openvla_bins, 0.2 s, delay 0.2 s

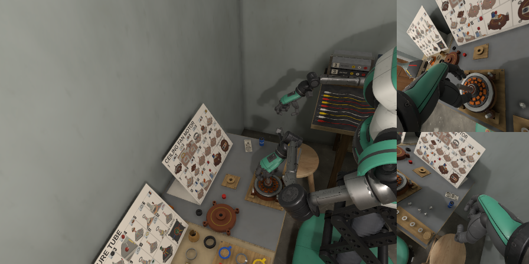R 448 -82 1502, 10 82 57, -96 -6 26, 24, tips 16 20 107, 16 74 108, 6 44 74, -10 40 66, -22 39 60. L 319 195 1355, 17 75 63, 97 -26 4, 45, tips 18 -21 124, 25 -78 125, 7 -82 127, -10 -40 66, -21 -39 60. Base. Camera 1235, -13 -71 -70

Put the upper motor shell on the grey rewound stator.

128 128 128 128 128 128 64 128 128 128 128 128 128 128 128 128 128 128 128 128 128 128 118 118 113 134 132 132 155 128 132 128 128 124 128 128 124 127 128 128 128 128 128 128 128 128 128
